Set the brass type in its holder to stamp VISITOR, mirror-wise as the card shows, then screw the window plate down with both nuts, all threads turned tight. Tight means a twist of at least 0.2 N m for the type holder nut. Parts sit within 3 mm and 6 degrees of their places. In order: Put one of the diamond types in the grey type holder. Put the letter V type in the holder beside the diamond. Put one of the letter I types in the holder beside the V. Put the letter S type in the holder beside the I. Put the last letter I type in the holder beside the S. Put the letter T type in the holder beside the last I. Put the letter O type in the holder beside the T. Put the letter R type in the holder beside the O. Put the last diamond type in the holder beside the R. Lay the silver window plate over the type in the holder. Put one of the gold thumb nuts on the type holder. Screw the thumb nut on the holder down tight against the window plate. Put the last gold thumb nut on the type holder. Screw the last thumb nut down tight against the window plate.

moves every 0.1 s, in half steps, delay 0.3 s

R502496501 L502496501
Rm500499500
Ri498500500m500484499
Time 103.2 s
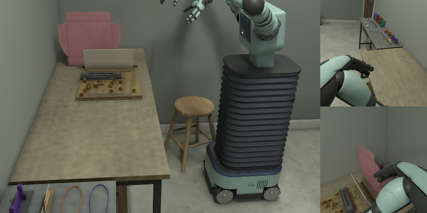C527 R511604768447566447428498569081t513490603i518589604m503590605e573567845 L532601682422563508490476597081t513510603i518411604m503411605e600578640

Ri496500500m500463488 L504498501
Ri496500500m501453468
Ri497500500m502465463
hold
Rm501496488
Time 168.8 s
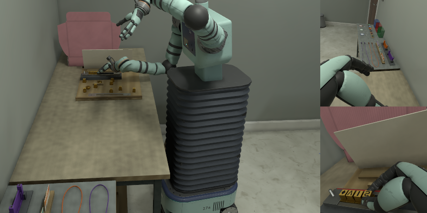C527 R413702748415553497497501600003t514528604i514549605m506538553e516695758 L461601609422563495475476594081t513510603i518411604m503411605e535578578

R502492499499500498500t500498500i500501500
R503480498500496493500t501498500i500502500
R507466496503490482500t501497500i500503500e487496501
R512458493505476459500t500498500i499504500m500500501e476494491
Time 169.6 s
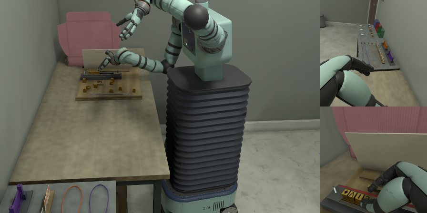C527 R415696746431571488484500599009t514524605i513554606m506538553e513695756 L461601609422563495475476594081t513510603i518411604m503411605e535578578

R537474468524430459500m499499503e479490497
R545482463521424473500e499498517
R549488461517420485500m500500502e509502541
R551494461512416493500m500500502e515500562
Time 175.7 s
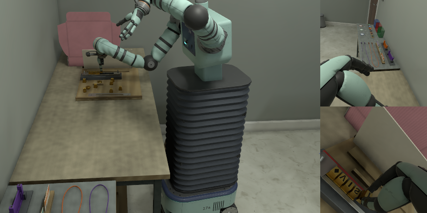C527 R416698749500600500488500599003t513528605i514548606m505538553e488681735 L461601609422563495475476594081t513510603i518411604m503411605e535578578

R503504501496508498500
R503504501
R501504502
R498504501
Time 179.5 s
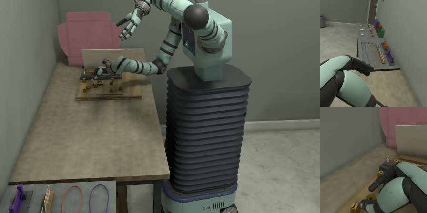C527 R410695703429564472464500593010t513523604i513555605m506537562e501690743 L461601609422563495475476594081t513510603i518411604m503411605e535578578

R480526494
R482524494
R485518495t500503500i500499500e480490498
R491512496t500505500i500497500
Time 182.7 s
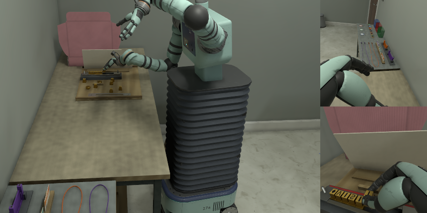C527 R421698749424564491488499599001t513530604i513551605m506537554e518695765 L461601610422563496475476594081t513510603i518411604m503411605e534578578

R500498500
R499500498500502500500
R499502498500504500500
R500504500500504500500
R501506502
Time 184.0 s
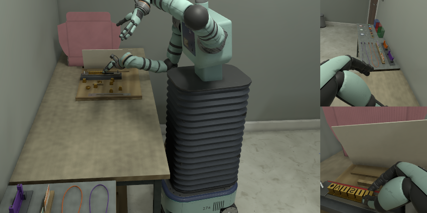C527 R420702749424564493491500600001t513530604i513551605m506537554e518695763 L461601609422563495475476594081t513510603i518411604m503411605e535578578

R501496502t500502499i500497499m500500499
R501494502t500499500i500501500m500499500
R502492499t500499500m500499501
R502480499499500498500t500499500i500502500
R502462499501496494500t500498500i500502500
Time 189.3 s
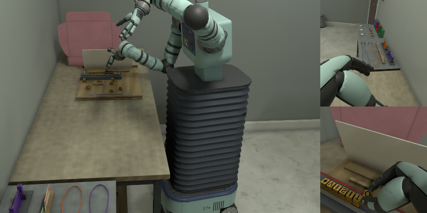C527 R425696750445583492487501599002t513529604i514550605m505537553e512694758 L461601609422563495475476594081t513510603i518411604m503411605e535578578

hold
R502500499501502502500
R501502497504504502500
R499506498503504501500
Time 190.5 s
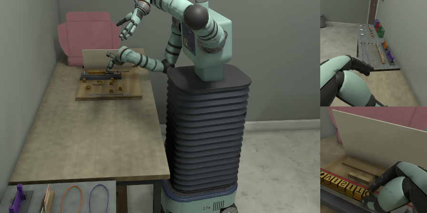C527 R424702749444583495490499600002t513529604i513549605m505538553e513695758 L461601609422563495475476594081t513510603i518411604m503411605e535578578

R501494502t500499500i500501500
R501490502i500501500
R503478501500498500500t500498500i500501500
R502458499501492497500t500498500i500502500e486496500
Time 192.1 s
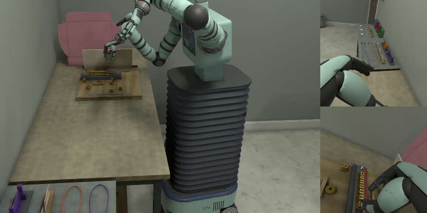C527 R429679743493598483404499529010t513524604i513555605m505537561e500688771 L461601610422563495475476594081t513510603i518411604m503411605e535578578

R516500481526420508500
R516504481525422510500e504490521
R517514482523422514500e515502512
R517528485519422516500e527510509
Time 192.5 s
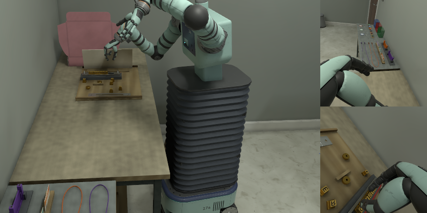C527 R431679740499600501403499475010t513524604i513555605m505537562e497682782 L461601610422563495475476594081t513510603i518411604m503411605e535578578

R513554487515434517500e544522499
R511576491510450513500e556530491
R509568495505470509500
R505548497503486505500
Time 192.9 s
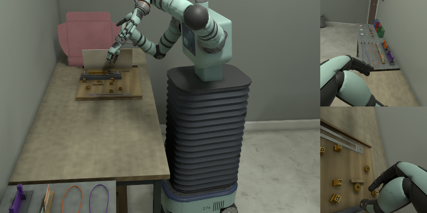C527 R434684736481597514439500420010t513524604i513555605m505537562e500682786 L461601610422563495475476594081t513510603i518411604m503411605e535578578

R504524500502494503500
hold
hold
hold
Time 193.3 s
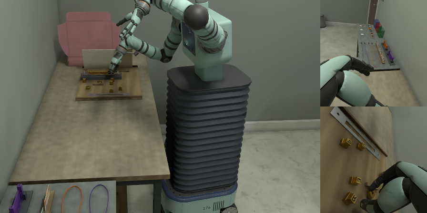C527 R435697735472595513456500410010t513524604i513555605m505537562e510687784 L461601610422563495475476594081t513510603i518411604m503411605e535578578

R498508501
R497522502500498500500
R495532503
R495534503500498500500t500502500i500498500
R497528502t500504500i500496500
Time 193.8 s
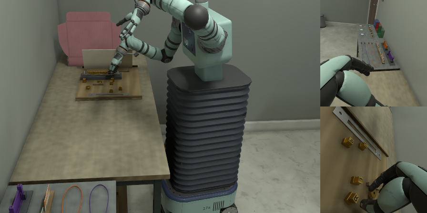C527 R435699735472595514457500410010t513524604i513555605m505537562e512687784 L461601610422563495475476594081t513510603i518411604m503411605e535578578

R498518501i500496500e507506489
Rt500503500i500496500
Rt500503500i500495500
Rt500499500
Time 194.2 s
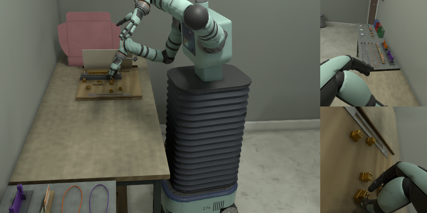C527 R434706735472595513458500409007t513525604i513553605m505537562e514688783 L461601610422563495475476594081t513510603i518411604m503411605e535578578

Rt500502499i500497499
R501496502t500507498i501494497m500500498
R499484503498508501500t501512496i502491496m500500497
R499472503498520501500t501511497
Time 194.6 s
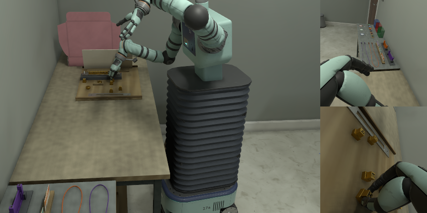C527 R434707736472595513458500409004t513527605i513550606m505537562e514689782 L461601610422563495475476594081t513510603i518411604m503411605e535578578

R499464506500544500500m500500497
R495462510502568499500e497520446
R493464511500578500500m500500497e493524424
R491468512500580500500e490520415
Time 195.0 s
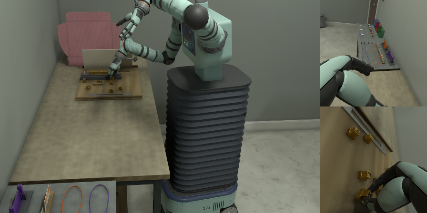C527 R433705736473595514452499412002t513528604i514549605m506537560e514689782 L461601610422563495475476594081t513510603i518411604m503411605e535578578

R492474514502580499500e478508431
R494480513502582499500m500500498e466496460
R493486516503582501500e460490473
R492490517501580502500e457488468
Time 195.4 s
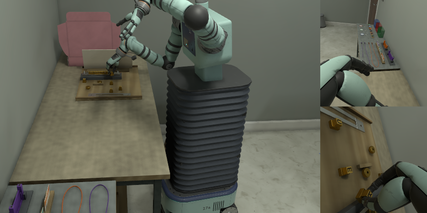C527 R432698739485595526413500451002t513528604i514549605m506537557e513694767 L461601609422563495475476594081t513510603i518411604m503411605e534578578

R491494515500580500500m500500498e464490445
R491496515500580500500e470490417
R492496517502580499500e473484406
R493498516502580499500e469476411
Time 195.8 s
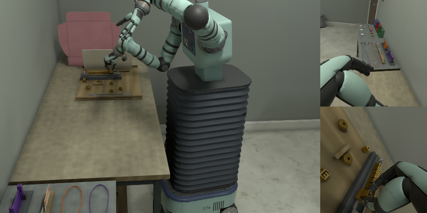C527 R430695743504595530401500511002t513528604i514549605m506537555e505692759 L461601610422563495475476594081t513510603i518411604m503411605e535578578

R493500516502580499500e461470430
R494502518502580499500e456464445
R494502520501580502500e453460451
R494504520501574502500e456456452
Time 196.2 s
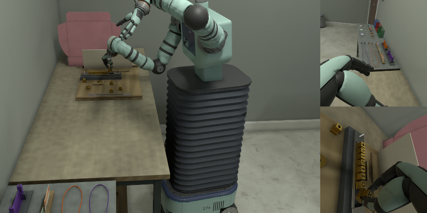C527 R429695746521595522426501567002t513528604i514549605m506537553e499689740 L461601609422563495475476594081t513510603i518411604m503411605e535578578

R497512511502550499500e471468469
R499516503500524500500e486486490
R501510502500510500500e494496501
Re497498502
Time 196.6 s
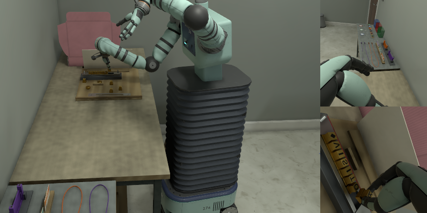C527 R427696750530595507477501597002t513528604i514549605m506537553e489680729 L461601609422563495475476594081t513510603i518411604m503411605e535578578

hold
hold
hold
R504500502504504500500
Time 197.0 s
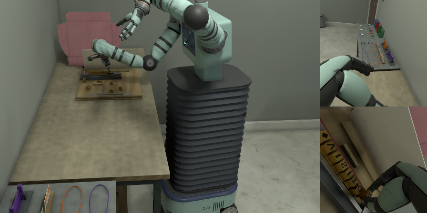C527 R427699750531595503489500599002t513528604i514549605m506537553e488678727 L461601609422563495475476594081t513510603i518411604m503411605e535578578

R504502502506508499500t502510497m500501499
R503504501504506500500
R501504502
R501504502
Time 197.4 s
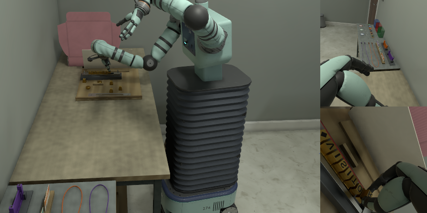C527 R427699750532595505490498600002t513528604i514549605m506537553e488678727 L461601609422563495475476594081t513510603i518411604m503411605e535578578

R501504502
R498506501
R498506501
hold
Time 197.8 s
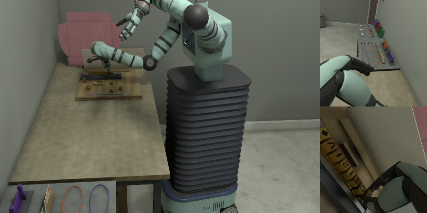C527 R427701750532595506492497600003t514528604i514549605m506538553e488678727 L461601609422563495475476594081t513510603i518411604m503411605e535578578

hold
hold
R503496501t501505499i500496499
Rt499500500i500499500
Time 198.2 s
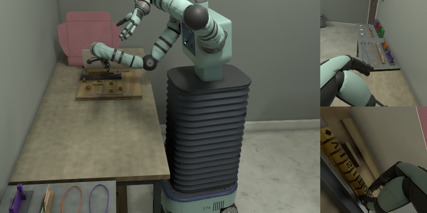C527 R427702750532595506492497600003t513528604i514549605m506538553e488678728 L461601609422563495475476594081t513510603i518411604m503411605e535578578

Rt500499500i500501500
R501492502t500498500i500501500
R501478502t500498500i500502500
R500462500500496500500t500498500i500502500
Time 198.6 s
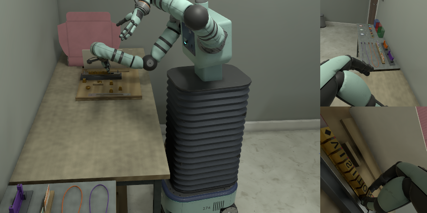C527 R427702750532595505492497600004t513528604i514550605m506538553e488678728 L461601609422563495475476594081t513510603i518411604m503411605e535578578

R491430494499486503500i500503500m500500502
R481406488497474507500m500499505
R466414479496454509500t500499500i499502500m500498506
R452438471494434513500m500499506
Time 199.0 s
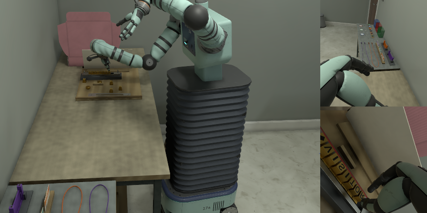C527 R426696750531595506489497599008t513525604i514552605m506538553e487677726 L461601609422563495475476594081t513510603i518411604m503411605e535578578

R444464466491424515500i499501500m500499503
R442486468488420515500m500500503
R441496469484420512500
R440502467483420511500e476494606
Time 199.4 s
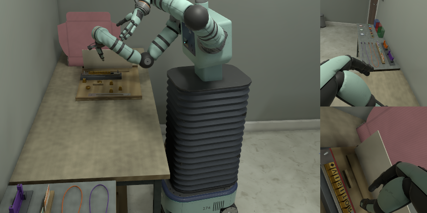C527 R417679744519597513452498588009t513524604i513555605m506536559e483675729 L461601609422563496475476594081t513510603i518411604m503411605e535578578

R440514467482420509500m499501501
R444530471480424505500
R459556479483442503500
R474574488489462502500m500500501
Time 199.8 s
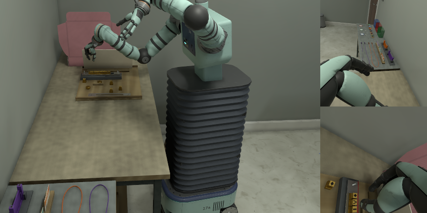C527 R403679736504599510410499544009t513524604i513555605m506536561e479676748 L461601609422563496475476594081t513510603i518411604m503411605e535578578

R487566494491480501500
R494546499494492501500
R500524500
hold
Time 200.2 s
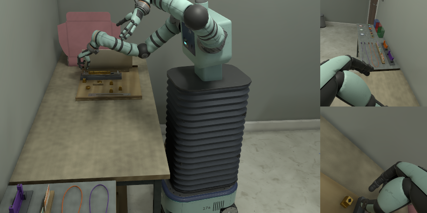C527 R394692732500600502400500507009t513524604i513555605m505537562e477674764 L461601610422563495475476594081t513510603i518411604m503411605e535578578

hold
hold
R503510501
R503522501
R503532501
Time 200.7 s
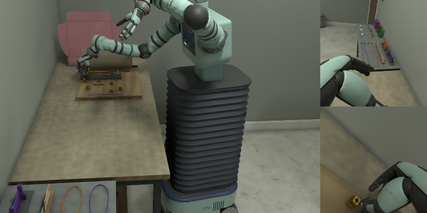C527 R393697731500600500400500505009t513524604i513555605m505537562e479675766 L461601610422563495475476594081t513510603i518411604m503411605e535578578

R503536501t499502500i500497500
R503530501t500504500i501495500
R503518501
R501506502t500504500i500495500
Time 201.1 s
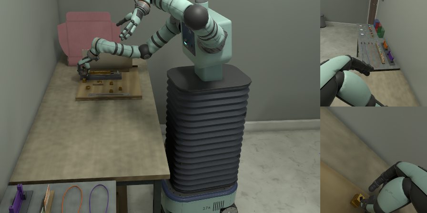C527 R393702731500600500400500505009t513524604i513555605m505537562e480676766 L461601610422563495475476594081t513510603i518411604m503411605e535578578

Rt500504500i500495500
Rt500502499i500497499
Rt500506498i501494497m500500498
R502494499t501510497i502490496m500500497
